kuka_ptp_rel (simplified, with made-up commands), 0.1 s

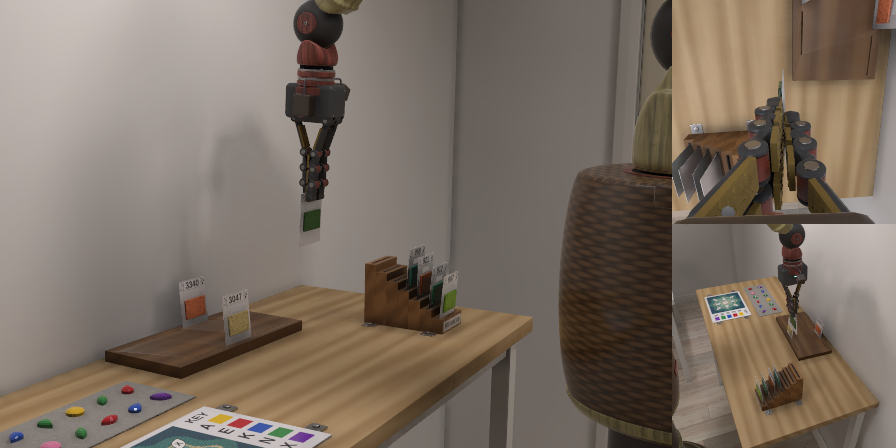R joints -8 24 30 85 0 39 -89, 641 81 1053, 4 0 -100, 99 11 4, 0. Torso joints 382. Camera -361 1386 1268, 58 -80 -16, -81 -59 1

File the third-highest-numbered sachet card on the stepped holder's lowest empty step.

PTP_REL {A1 1.95, A2 -1.42, A3 0.56, A4 1.66, A5 0.08, A6 -0.78, A7 -2.01}
